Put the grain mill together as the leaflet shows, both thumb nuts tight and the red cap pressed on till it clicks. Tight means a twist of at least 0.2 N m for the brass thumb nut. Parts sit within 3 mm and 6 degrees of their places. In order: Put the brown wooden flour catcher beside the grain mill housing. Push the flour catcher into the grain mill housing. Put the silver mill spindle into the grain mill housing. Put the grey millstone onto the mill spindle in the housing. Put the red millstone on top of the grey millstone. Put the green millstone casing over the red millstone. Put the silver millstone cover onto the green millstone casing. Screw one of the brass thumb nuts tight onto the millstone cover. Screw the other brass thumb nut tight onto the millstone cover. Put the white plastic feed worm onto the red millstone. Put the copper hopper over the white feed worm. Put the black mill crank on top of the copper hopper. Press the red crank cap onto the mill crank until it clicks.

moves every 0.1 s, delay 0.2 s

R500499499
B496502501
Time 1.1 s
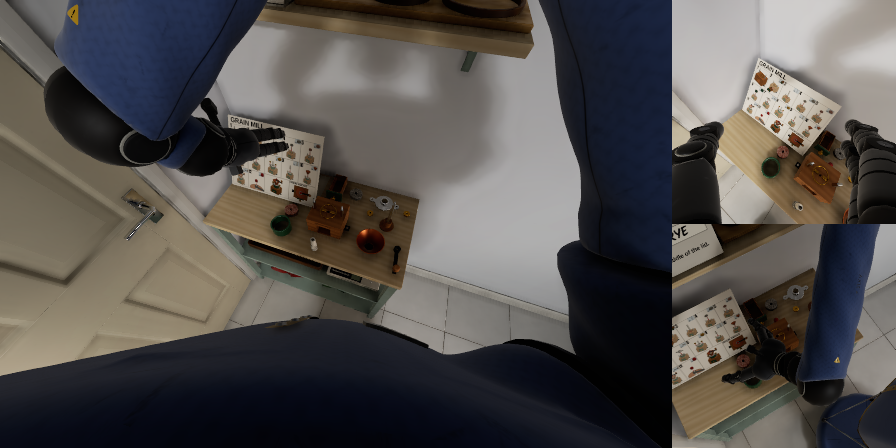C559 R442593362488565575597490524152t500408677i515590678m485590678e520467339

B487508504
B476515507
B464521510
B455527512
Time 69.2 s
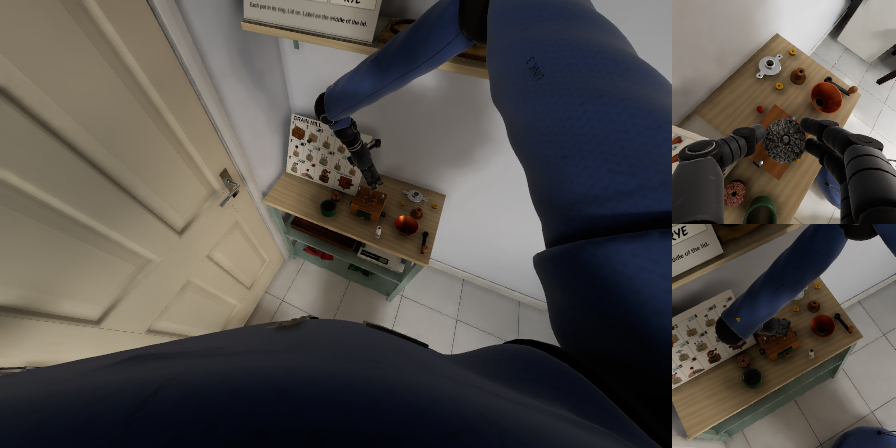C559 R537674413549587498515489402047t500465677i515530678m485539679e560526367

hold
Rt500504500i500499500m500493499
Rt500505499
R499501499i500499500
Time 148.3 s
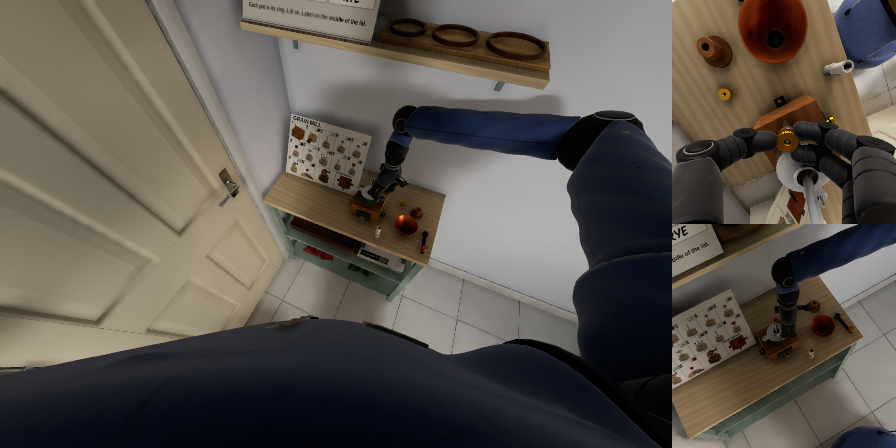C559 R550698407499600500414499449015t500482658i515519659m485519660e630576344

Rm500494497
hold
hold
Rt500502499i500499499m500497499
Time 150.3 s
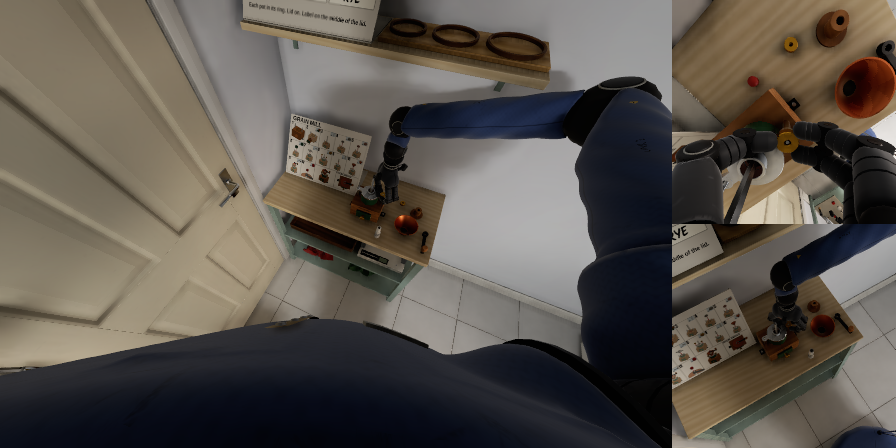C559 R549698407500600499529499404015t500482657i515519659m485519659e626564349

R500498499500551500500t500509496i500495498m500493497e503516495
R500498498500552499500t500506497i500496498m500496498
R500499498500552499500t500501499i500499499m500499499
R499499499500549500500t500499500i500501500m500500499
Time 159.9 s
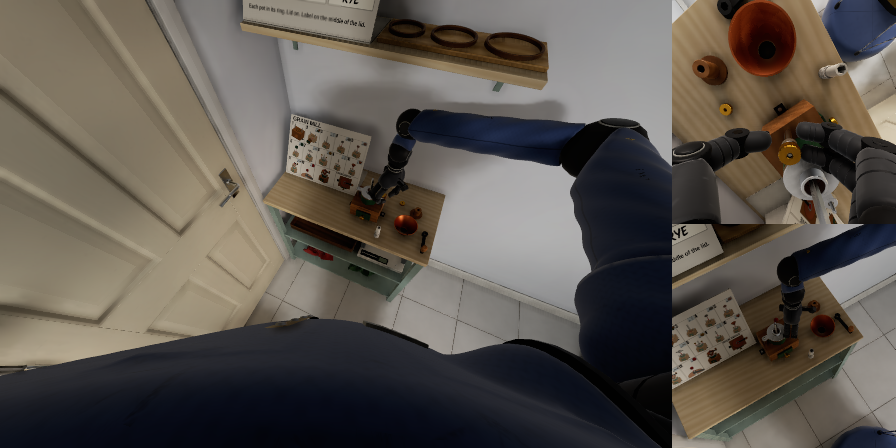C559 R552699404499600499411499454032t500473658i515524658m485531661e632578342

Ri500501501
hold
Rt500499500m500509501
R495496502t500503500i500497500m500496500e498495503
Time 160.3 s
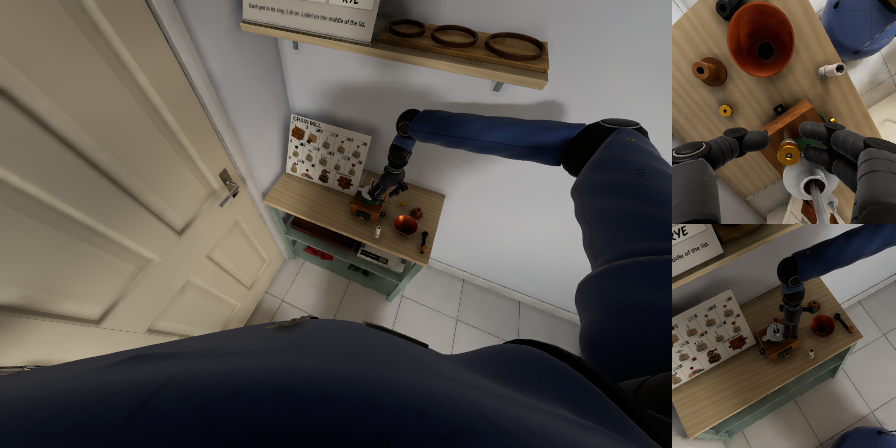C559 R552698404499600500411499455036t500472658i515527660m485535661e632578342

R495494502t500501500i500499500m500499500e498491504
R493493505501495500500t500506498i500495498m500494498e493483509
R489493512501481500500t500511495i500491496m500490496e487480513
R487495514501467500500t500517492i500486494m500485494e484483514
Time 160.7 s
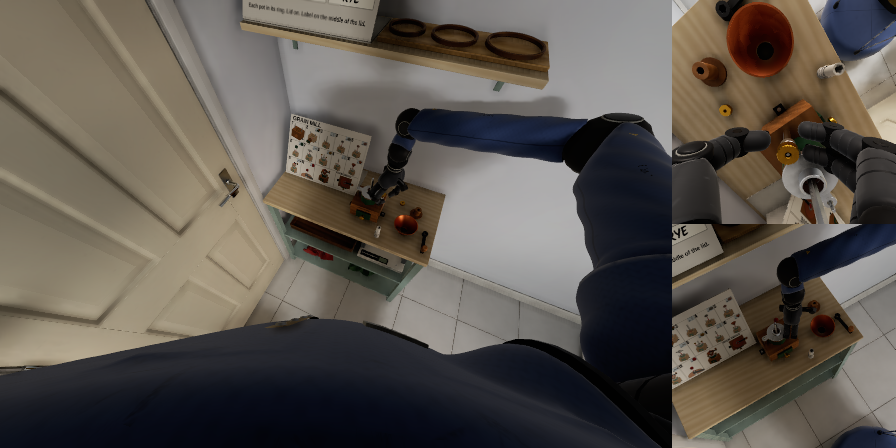C559 R552698404499600500411499455034t500473658i515525660m485533661e632576343

R492500506500457500500t500513494e487487511
R495500501500451500500t500509497i500490497m500494498
R496501499500448500500t500505498i500491498m500501501
R495502499500449500500t500503499i500492497m500504502
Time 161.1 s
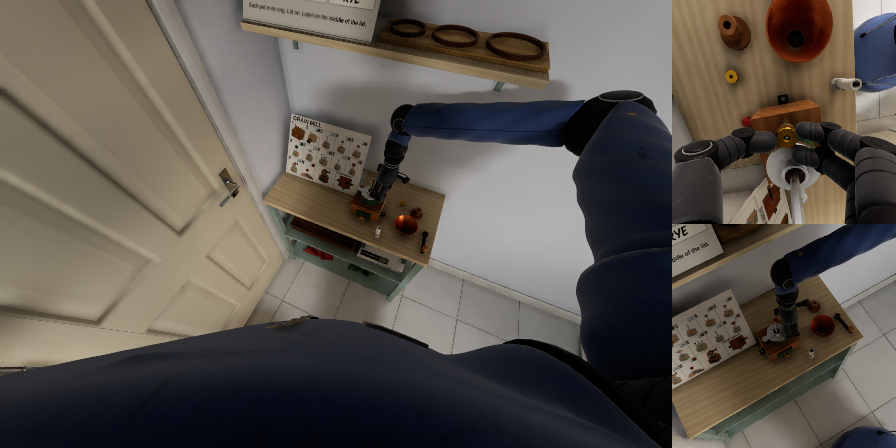C559 R549696408499600500444499417017t500481656i515522658m485519655e627568347

R496501498500464500500t500507497i500487495m500499501
Rt500510495i500485493m500496498
Rm500495498
Rt500514494i500482493m500493498
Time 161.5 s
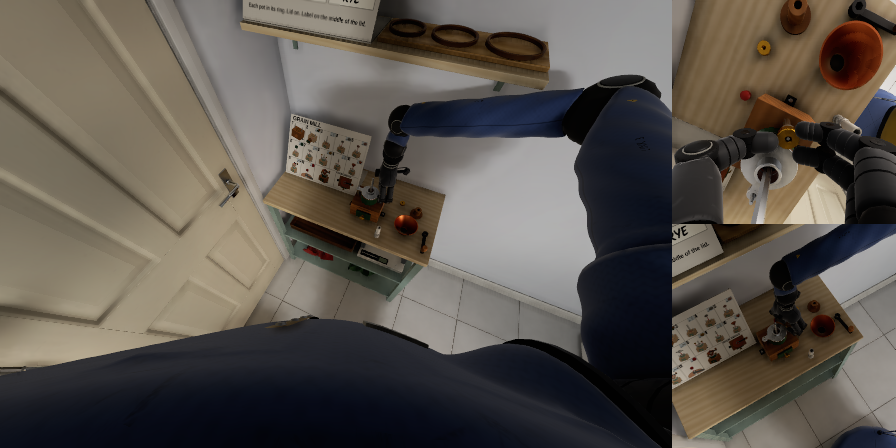C559 R548697408500600499501499400016t500482655i515521659m485520656e624562350

hold
Rm500492498
Ri500481491m500492497
hold
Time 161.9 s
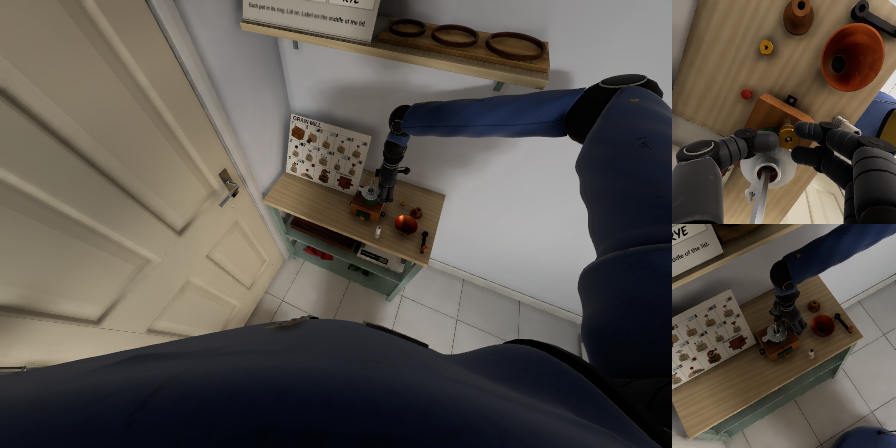C559 R548697408500600500501500400015t500483656i515521660m485519657e625562350

hold
R498501499500513500500
R498501499500525500500e500509499
R498501499500530500500
R498501499499529500500
R498501499499528500500
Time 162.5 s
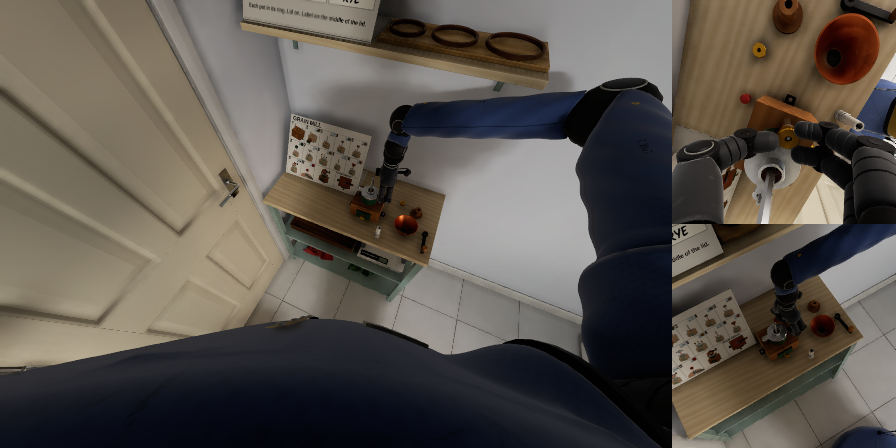C559 R548697408499600500485500401014t500483657i515521660m485519658e626563349

R497501500499525500500
R497501499500517499500
hold
hold
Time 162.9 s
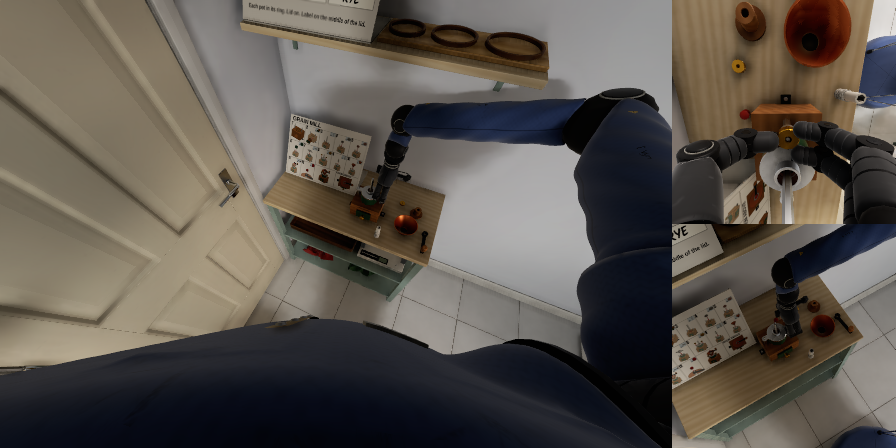C559 R549697408499600500450499414014t500483657i515520660m485519658e627567348

hold
Rt500507496i500491496m500496498
R496500500t500501500i500499500m500499500
Rt500498500i500501500m500502500
Rt500497500i500502500m500503500
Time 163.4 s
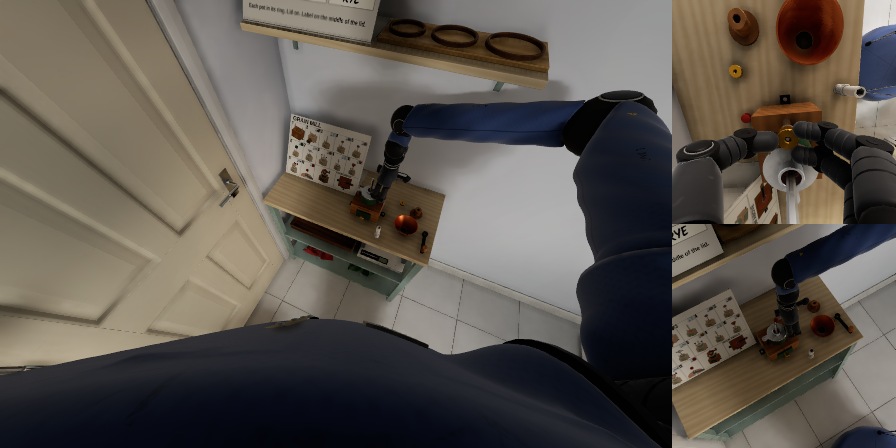C559 R549697408499600501445500416014t500482657i515520660m485519658e627568347

Rt500497500i500502499m500504500
Rt500498500m500501500
R498499499m500499500
hold
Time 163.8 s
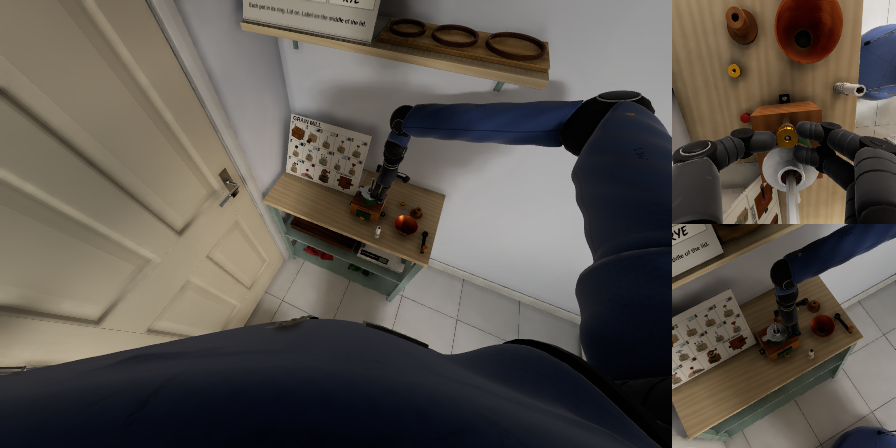C559 R549697408499600500444500417021t500479657i515523660m485522658e627568347

Ri500499500
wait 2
R499489499
R499480498t500499500m500501500
R499477491i500501500
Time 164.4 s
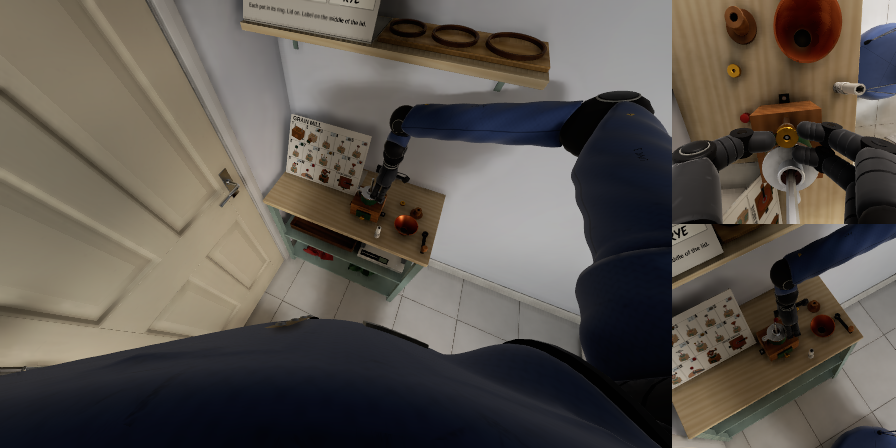C559 R548697408500600500444500417021t500479657i515524660m485521657e627568347

R500482482t500497501i500501500m500502501
R505484475t500497501m500502502
R511487474499501500500t500497501m500503502e519493488
R521498486t500498501e519497487
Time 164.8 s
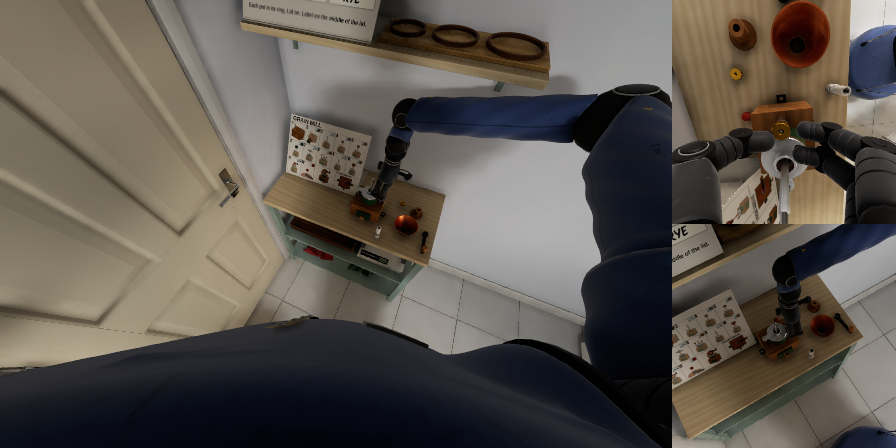C559 R549690404500600500444500417023t500477657i515524660m485521658e630564346

R529511503499502500500e513504490
R537524521499502500500e508512492
R538530532500502500500e501515497
R539536537500503500500e496518500
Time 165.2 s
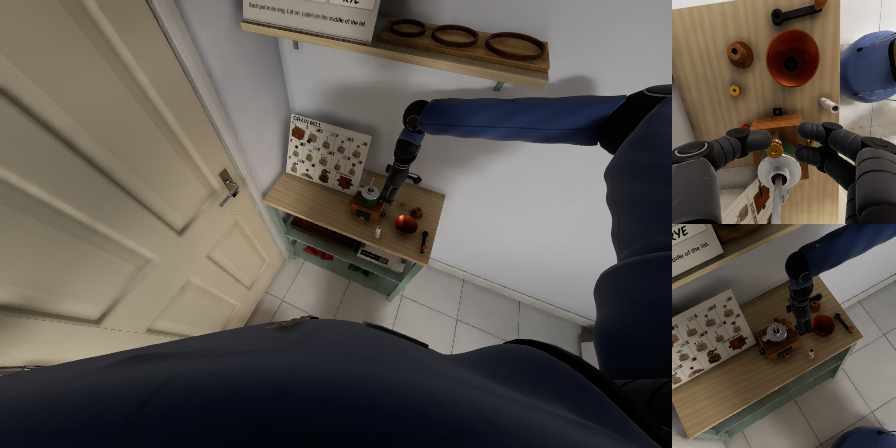C559 R557689400500600500442500418027t500474658i515524660m485524660e638563341

R536539536
R532542531501502499500
R524543524
R515537514
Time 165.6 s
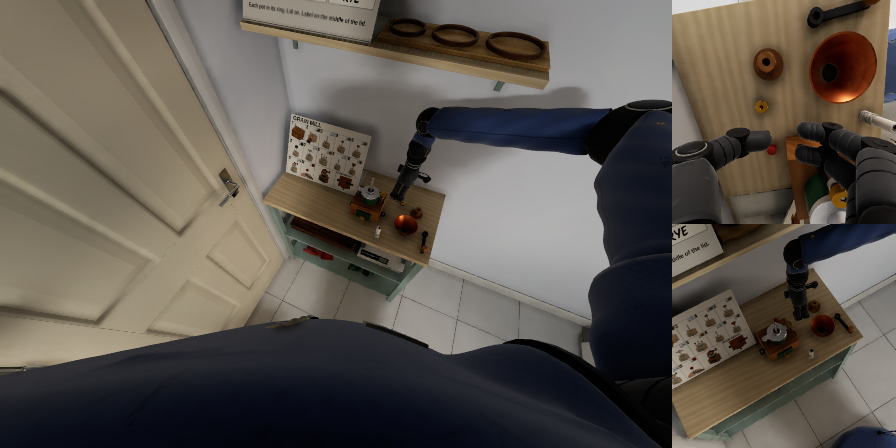C559 R573704414499600498440498420027t500474658i515524660m485524660e636569341

R506526506
R501513501
hold
hold
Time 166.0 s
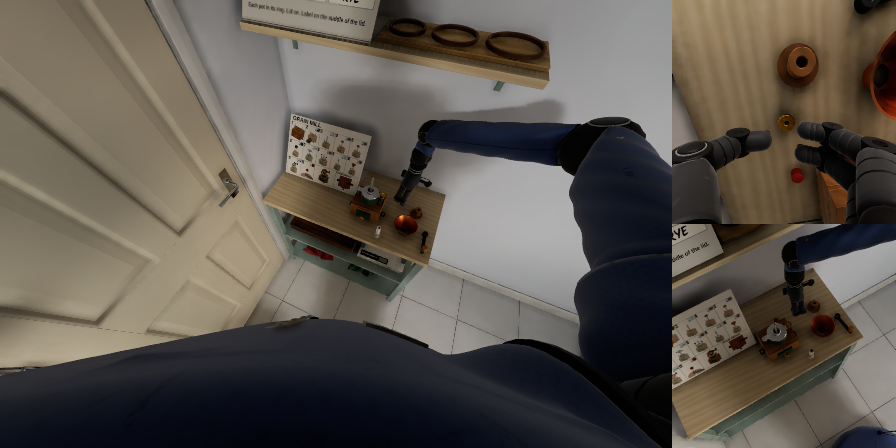C559 R581719421499600498439498421027t500474658i515524660m485524660e631578342

hold
R499502498501501500500
R499506497
R499513496
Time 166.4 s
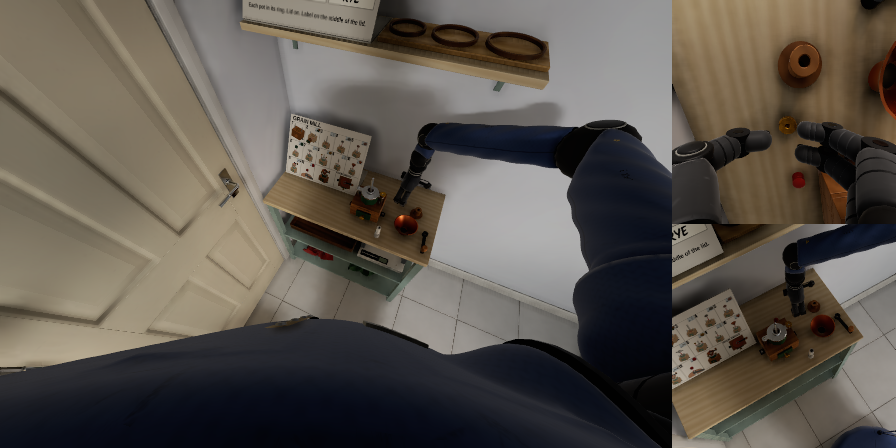C559 R581721421500600499439499421027t500474658i515524660m485524660e631579342

R499518498501500500500t500505500i500496500m500496500
R499519498t500506500e491511503
R499515499i500496500m500496500e491509503
R498507500t500503500i500495500m500496500
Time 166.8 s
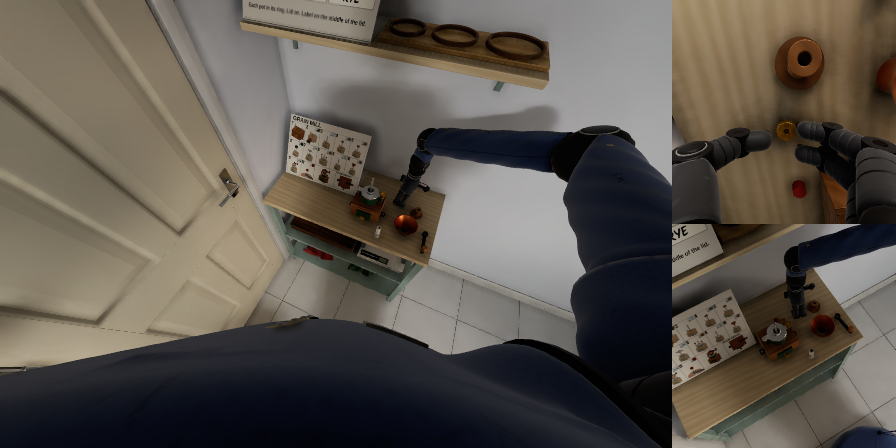C559 R581726420499600500438500421026t500475658i515524660m485524660e630583342

Rt500497500i500501500m500496500
Rt500499500i500499500m500500501
Rt500502498i500498499m500499499
Rt500506497i500495498m500497498
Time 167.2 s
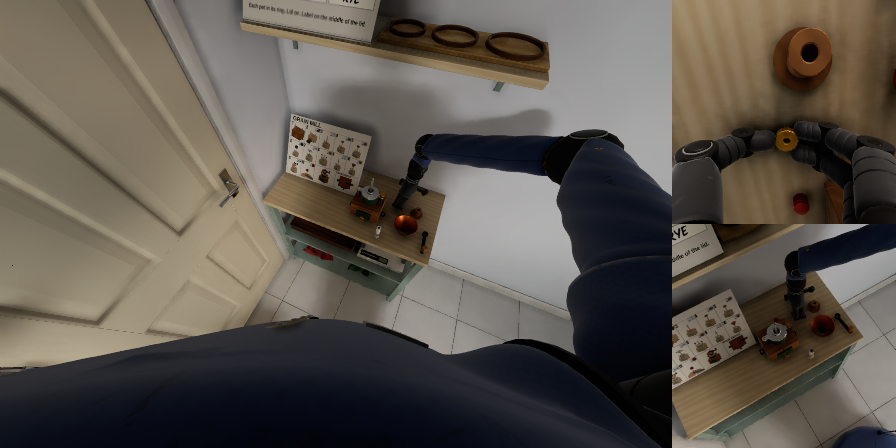C559 R581731420500600501438500421018t500479659i515520660m485519660e629585342

Rt500506497
Rt500506498i500494498m500496498
hold
Ri500494498
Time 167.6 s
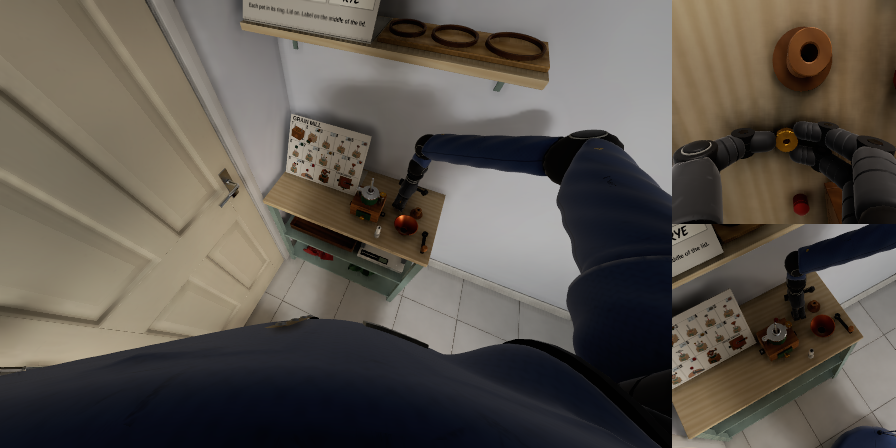C559 R581731420499600501438500421016t500480657i515520659m485518659e629585342

Rm500497499
R499497499t500503499i500495499m500498500
R499489499
R498480498500499500500
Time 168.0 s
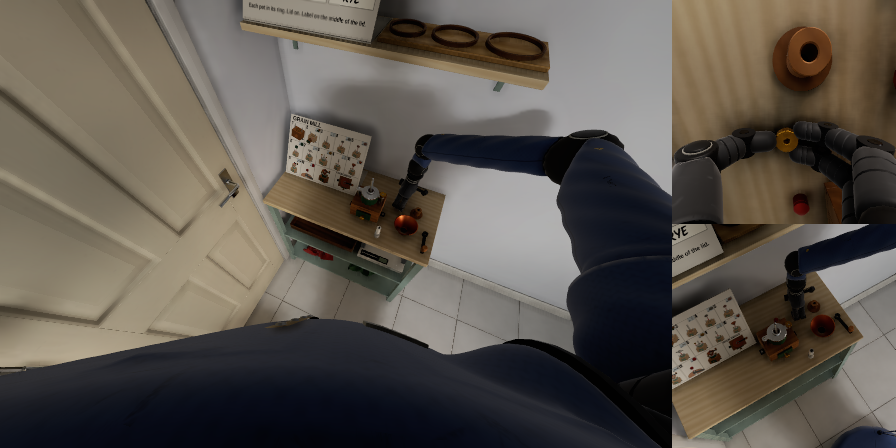C559 R581731420499600501438500421015t500481658i515520659m485517659e629585342

R494471494499496499500
R488467488498492497500
R480459481498487496500m500497499
R474451477499483496500t500505498i500494497
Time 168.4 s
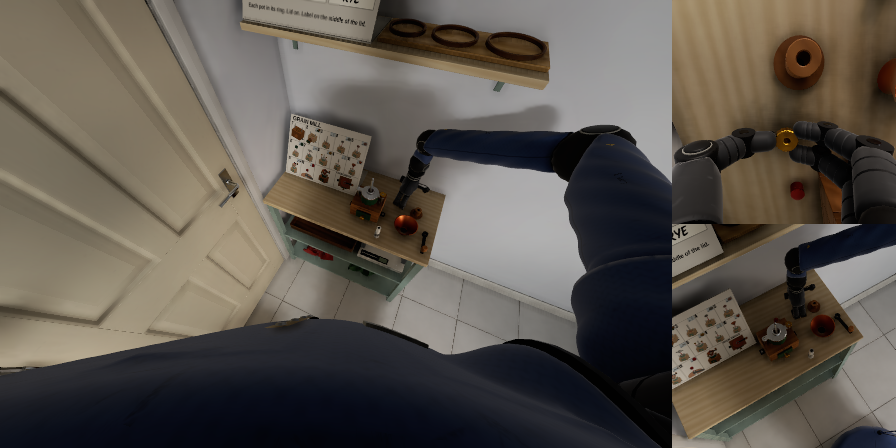C559 R580724419500600500440500420016t500480658i515520660m485517659e631581342

R469447473499480496500m500496498e500466507
R465449471500479497500t500506497i500493497e499465507
R461452470501478498500i500492497m500495498
R459454470502477498500
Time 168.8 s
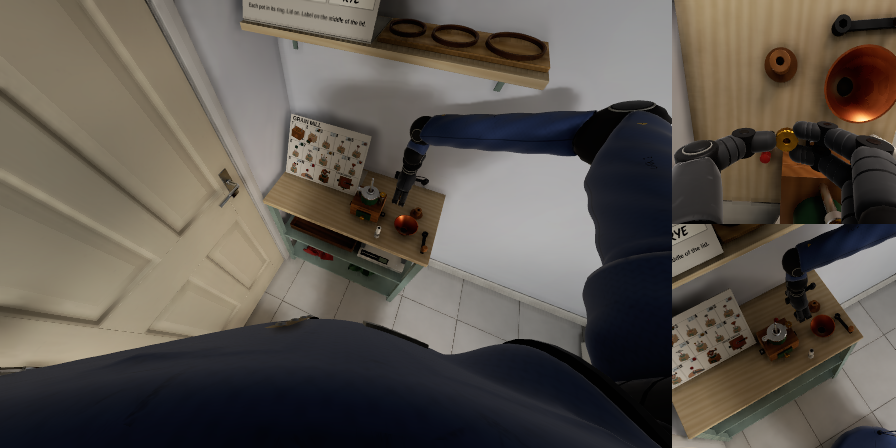C559 R571706410505600501460503408015t500480658i515519660m485517659e633568343

R455456470503475498500
R453459471504475499500
R451465477503476499500
R451473487502477500500e479483514
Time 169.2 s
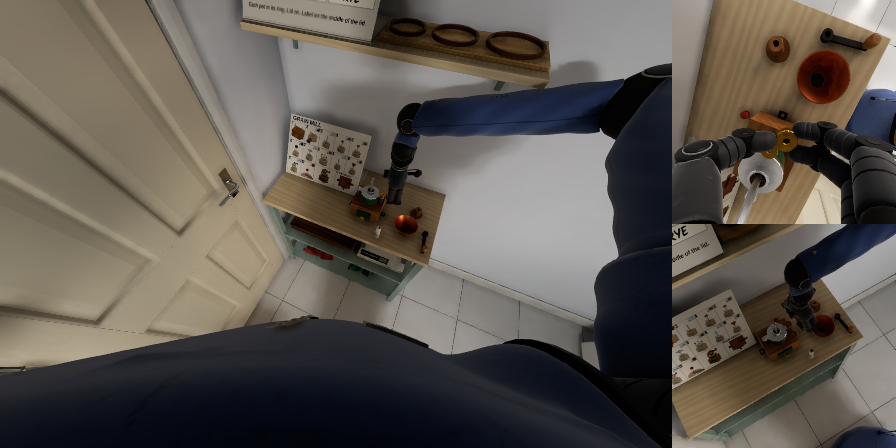C559 R554686399507599507492508401015t500480658i515519660m485516659e633554345

R454487504500481500500
R461501522498486501500
R468516538495492502500t500505498i500494497m500497499
R476525547493496503500m500498499
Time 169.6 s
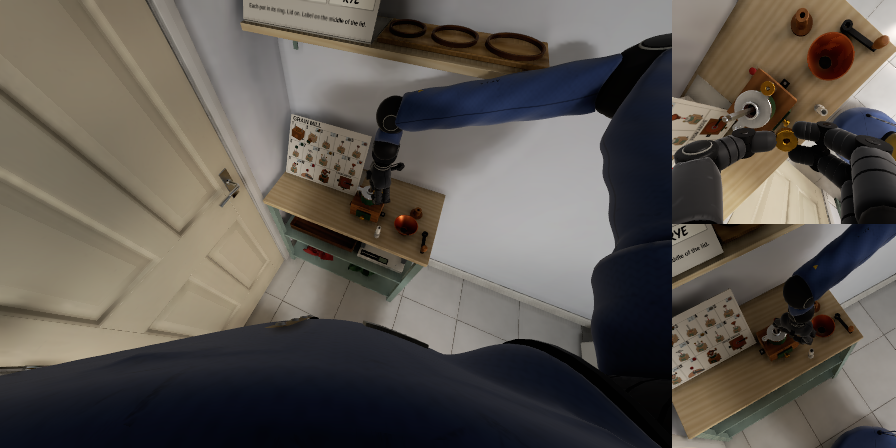C559 R535676394504599513524512404015t500480658i515519660m485516659e624548351

R483527547493499503500
R489525541494501502500t500506498i500493497m500497499
R494521527497502501500t500507497m500496498
R497516513499502501500
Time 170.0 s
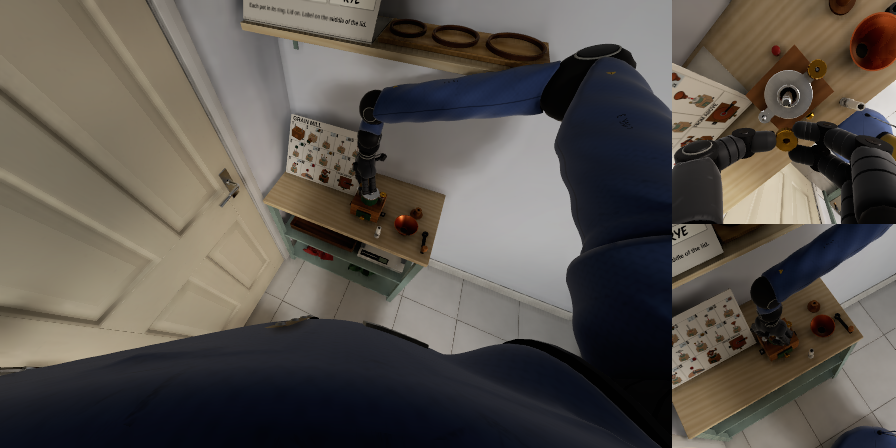C559 R524685411500600503532503405015t500480658i515519660m485517659e609555358

R499509503
R500502500501500500500
hold
Rt500505498m500497499
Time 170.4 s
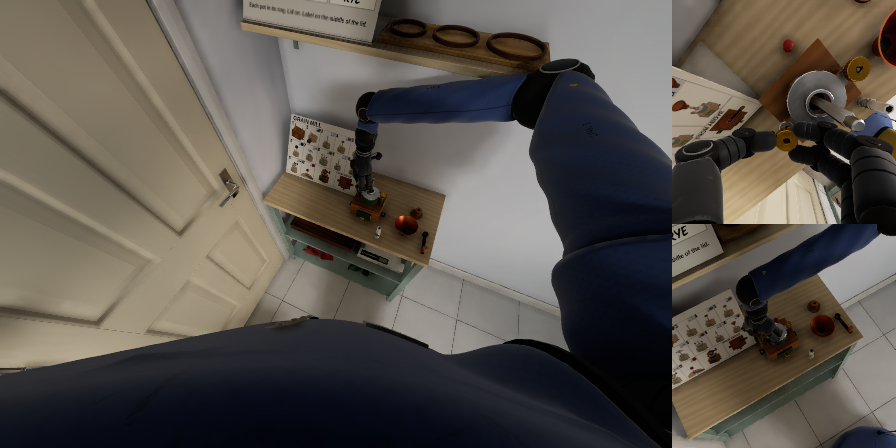C559 R523693419499600499530499405015t500480658i515519660m485516659e602561360

Rt500504498i500494497m500498499
hold
hold
R499499499
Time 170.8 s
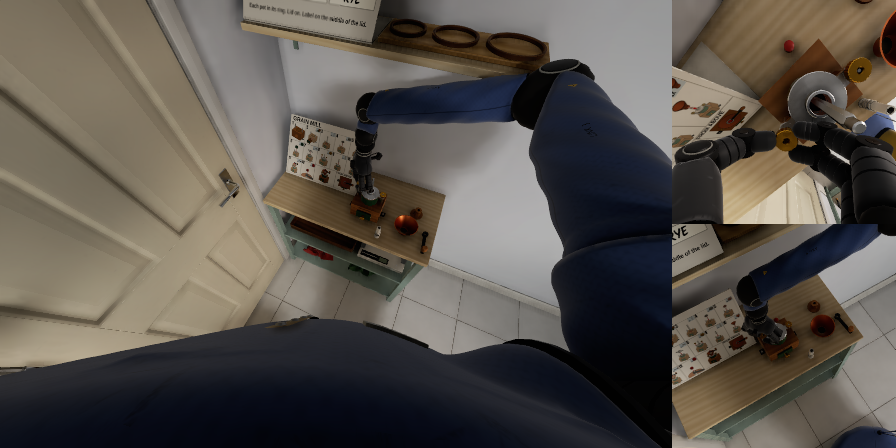C559 R523693419499600500530500405015t500480658i515519660m485517659e602561360

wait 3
R499501498500502500500
R499503497500503500500e499503500
R499505497e497503501
R499505499500501500500
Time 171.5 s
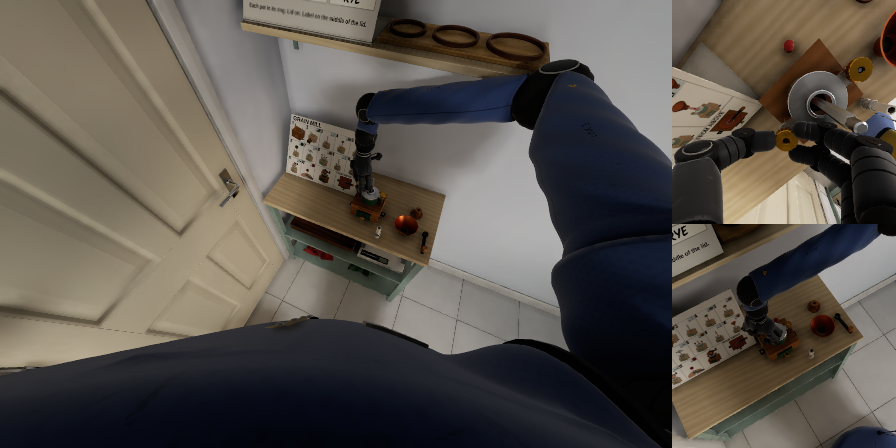C559 R523693419499600500529500404015t500480658i515519660m485517659e602561360

R499505499
R499505499t500505498m500498500
hold
Rt500506497m500497499
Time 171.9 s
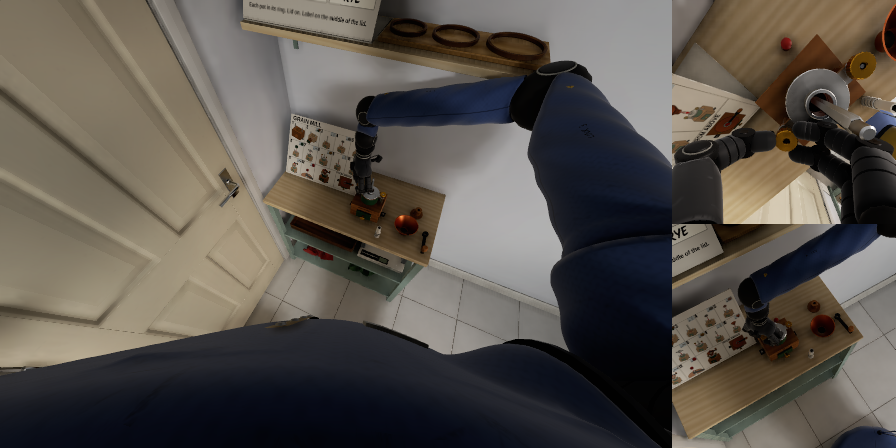C559 R523696419499600500527500404015t500480658i515519659m485517659e601562360

Ri500492496
Rt500506497m500496498
R498499499500503500500i500493497
R499499500500522500500t500505498m500497499
R500498500499542499500t500504498i500494497m500498499
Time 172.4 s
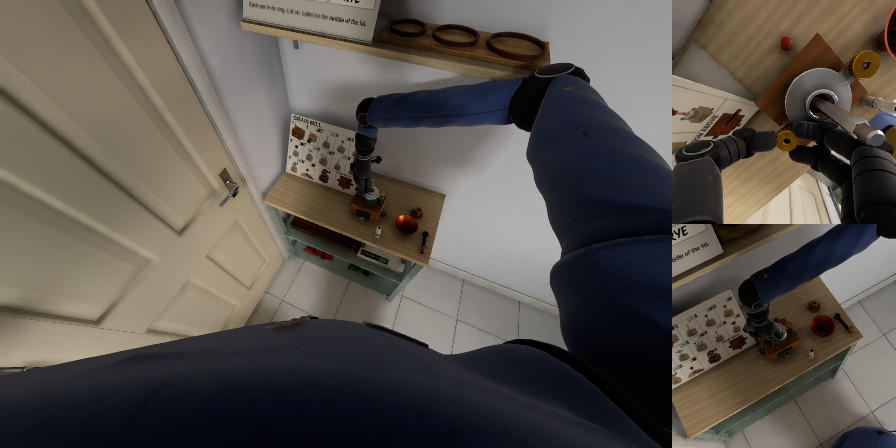C559 R523696419499600500527500404015t500481658i515519659m485517660e601562360

R500498500499552499500
R500498500500553500500
R500498500500553500500t500503498e504519495
R500498500500552500500i500494498
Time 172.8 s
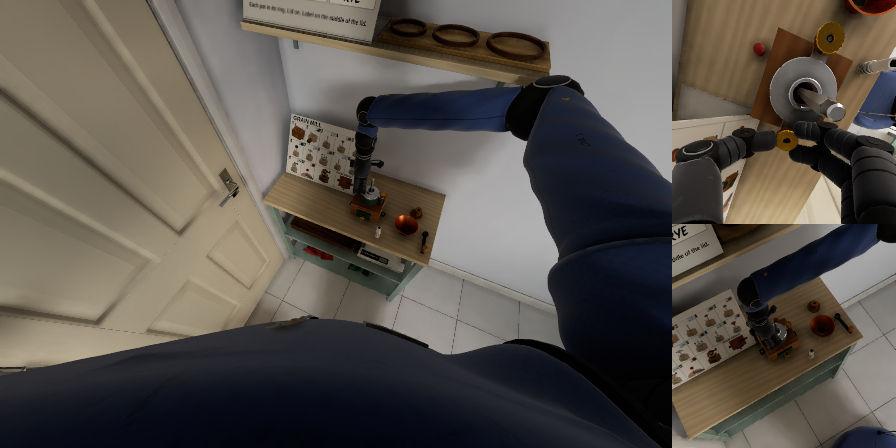C559 R524696419499600499478499402015t500481658i515519660m485517660e603568359

R500498500500552500500t500502499i500496499m500499500
R501499500500553500500t500501500i500499500
R501499500500548500500t500499500i500501500m500501500e501515496
R499499500500515500500t500498500i500502500m500503500
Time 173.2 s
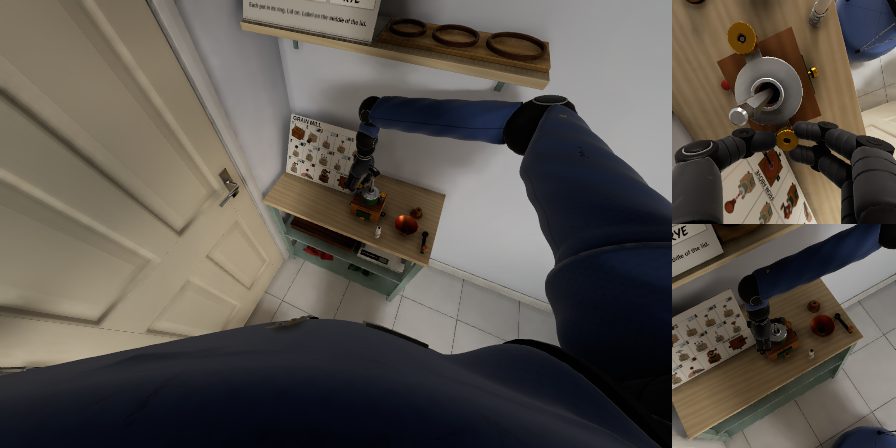C559 R524696419499600500417499444016t500480658i515520660m485517660e605576356

R498499501500476499500t500497500i500502500
R497499500500454499500
R497498499500449500500i500500499
R498498499500449500500e494483506
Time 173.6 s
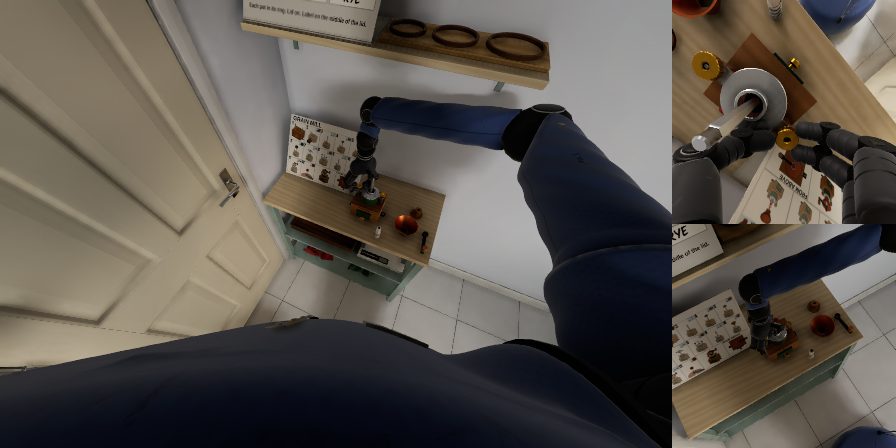C559 R524697419499600500407499464020t500478659i515523660m485519660e605578356

R498498498500448500500
R497498498500447500500t500501500
R498499498500447500500t500503499i500498499m500498499
R498498498500447500500t500504498i500497499m500497498e491481506
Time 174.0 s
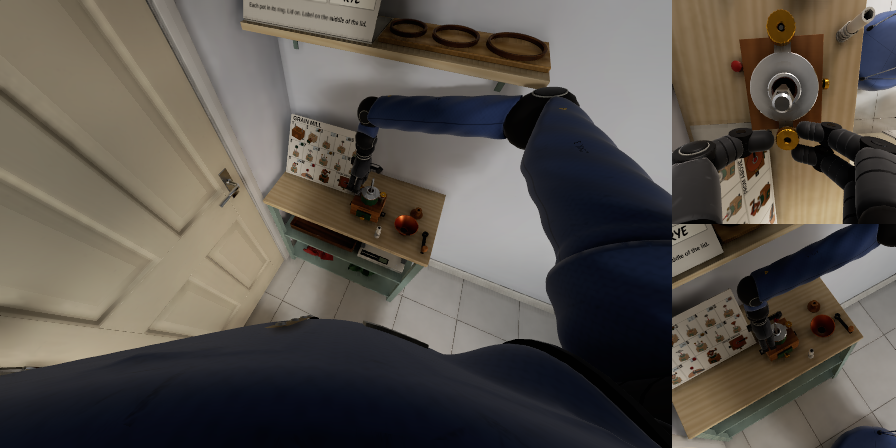C559 R523697419499600500456499410022t500477659i515523660m485520660e603571358

R498498498500470500500t500507497i500494498m500494497
R499498499500511500500t500511494i500491496m500491496
R500499500500542500500t500512494i500490496m500490496
R501499500500553500500t500511495m500492497e505521495
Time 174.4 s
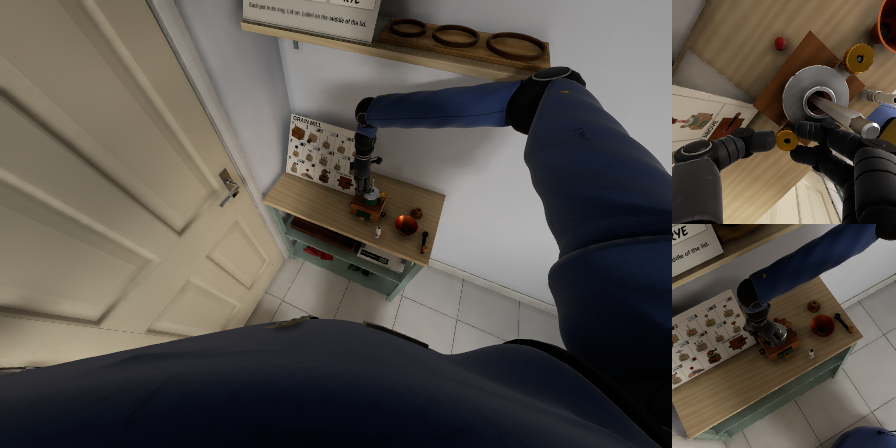C559 R523697419500600499521499402017t500480657i515521659m485518659e601564360

R501498500500554500500
R501498499500553500500t500509496m500494498
R500499499500551499500t500507496i500492497m500495498
R500499499500551499500t500504498i500496498m500497499
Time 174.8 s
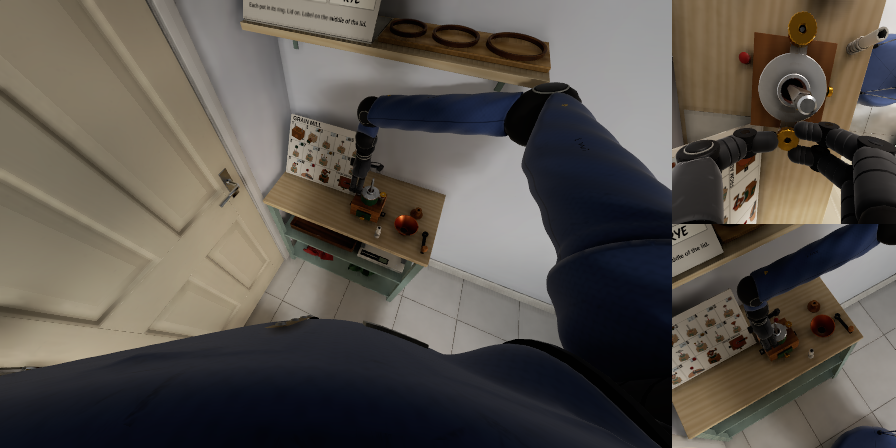C559 R524697419499600499455499411013t500482657i515521659m485516658e604571358

R500499499500551500500t500500499i500499500m500499500e501517496
R500499499500542500500t500499500i500501500m500501500
R499499499500506500500t500498500i500502500m500502500
R498499500500469500500
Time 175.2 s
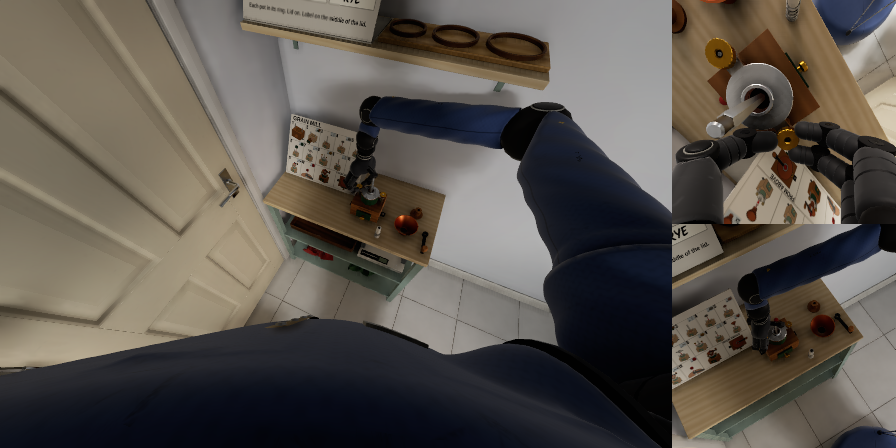C559 R524697419499600500406499465015t500481657i515521659m485516659e606579356

R497499500501451499500
R496499499501449499500t500499500m500501500e493481507
R497498498500449500500
R498497499500448500500i500499500
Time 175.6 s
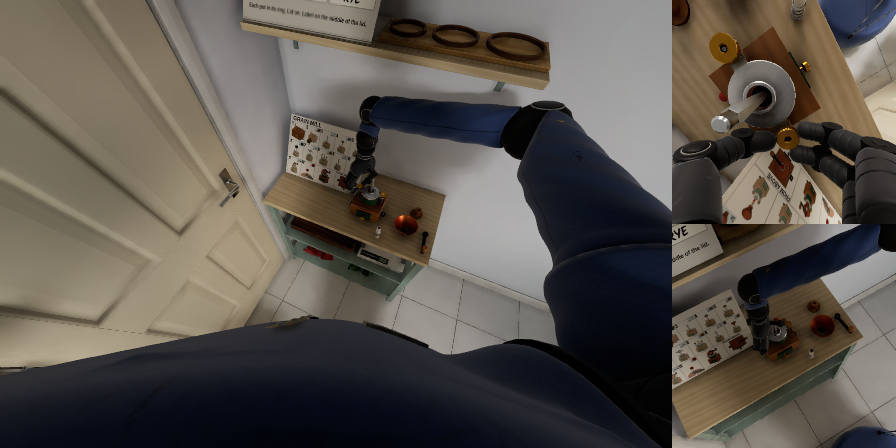C559 R524697419499600500417499444019t500479658i515524660m485518659e605577356

R498498499500447500500t500500501i500496500m500502501
R498499498500447500500t500501500i500499500m500500501
R498498498500448500500t500503499i500499499m500498499e491481506
R498499498500478500500t500507497i500495498m500494498
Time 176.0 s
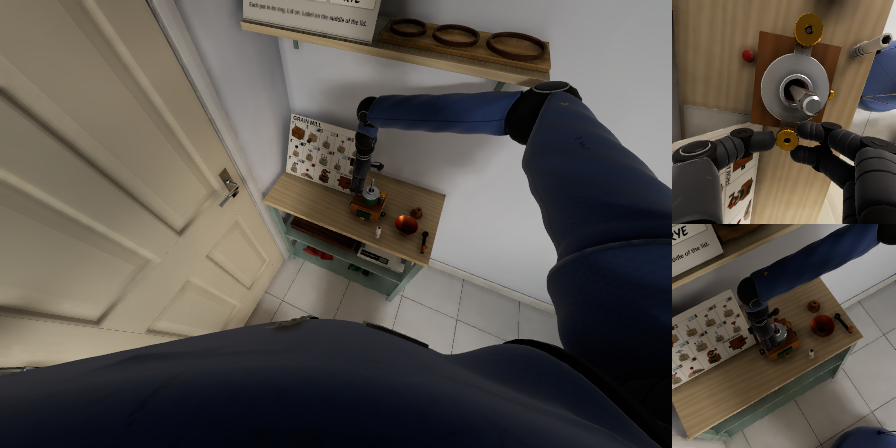C559 R523697419500600500478500402020t500478658i515523660m485519659e603569359

R499498499500519500500t500512494i500492496m500491496
R501499500500546500500t500510495i500492496
R501498500500553500500t500510496i500492497m500493497
R501499499500554500500e504520495
